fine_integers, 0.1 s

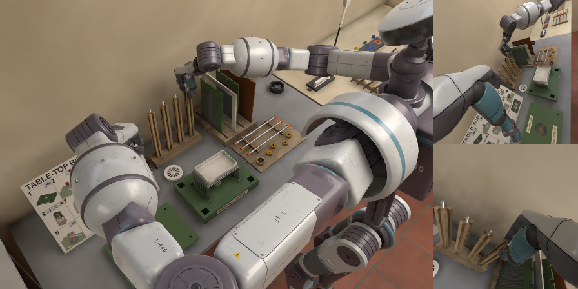R 743 108 258, 0 -1 -100, 100 0 0, 5, tips 21 40 153, 23 77 155, 9 54 83. L 458 519 428, 0 0 -100, -71 71 0, 119, tips 22 14 152, 30 -130 154, 6 -130 154. Base. Camera -192 769 1241, 50 -43 -75, -66 -75 0
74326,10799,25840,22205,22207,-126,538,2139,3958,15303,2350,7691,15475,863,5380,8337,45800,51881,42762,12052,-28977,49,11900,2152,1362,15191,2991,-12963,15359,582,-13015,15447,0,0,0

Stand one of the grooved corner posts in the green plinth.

74326,10800,26440,22197,22223,-127,0,2327,5997,14627,2647,5715,14780,861,5362,8049,45793,51880,42759,12051,-28977,49,11900,2152,1362,15191,2991,-12959,15360,582,-13011,15448,-4,5,-1
